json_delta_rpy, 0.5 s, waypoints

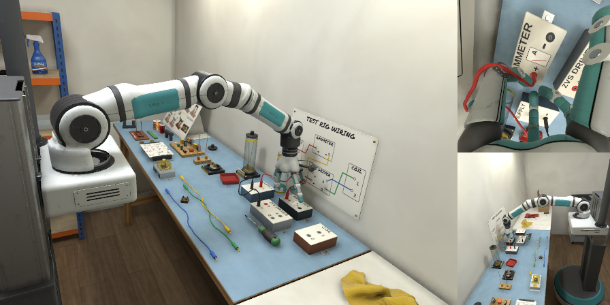R 792 43 80, 4 -8 -100, -84 54 -8, 17, tips 0 -17 133, 111 -36 131, 10 13 133, -10 13 132, -111 -36 130. Base. Camera 1 -814 665, 47 80 -36, 87 -48 7

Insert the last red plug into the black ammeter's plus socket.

{"arm": {"position": {"x": -29.0, "y": -7.8, "z": 77.1}, "rotation": {"roll": 0.0, "pitch": -0.1, "yaw": 0.0}, "grip": 0.25, "thumb": {"thumb_x": 0.0, "thumb_y": -13.4, "thumb_z": -1.2}, "index": {"index_x": 1.0, "index_y": -0.3, "index_z": -1.0}, "middle": {"middle_x": 6.9, "middle_y": 9.5, "middle_z": 0.1}, "ring": {"ring_x": -6.9, "ring_y": 9.4, "ring_z": 0.0}, "little": {"little_x": -3.6, "little_y": -0.5, "little_z": -3.4}}, "base": {"forward": -0.3, "left": 0.0, "turn_left": 0.0}}
